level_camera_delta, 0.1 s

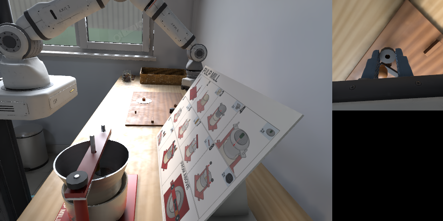R 128 273 807, 0 100 0, -67 0 -75, 27. Base. Camera 1202, 2 36 93, 100 -6 0

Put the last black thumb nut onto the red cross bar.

R498498498500499500473 B500500500
